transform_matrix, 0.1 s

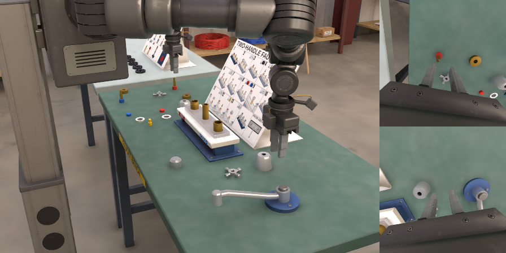R 514 -268 952, 0 0 -100, 1 -100 0, 29. L 492 565 960, 0 -1 -100, 1 -100 1, 32. Base. Camera -69 -1150 1505, 31 85 -42, 94 -35 -2
right matrix: 1.000 0.008 0.000 0.514 0.008 -1.000 0.000 -0.268 0.000 0.000 -1.000 0.952; gripper: 0.029
left matrix: 1.000 0.008 -0.003 0.492 0.008 -1.000 -0.006 0.565 -0.003 0.006 -1.000 0.960; gripper: 0.032
base: 0.000 0.000 0.000

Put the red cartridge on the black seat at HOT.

right matrix: 1.000 0.008 0.000 0.514 0.008 -1.000 0.000 -0.269 0.000 0.000 -1.000 0.952
left matrix: 1.000 0.008 0.002 0.494 0.008 -1.000 0.000 0.579 0.002 0.000 -1.000 0.945
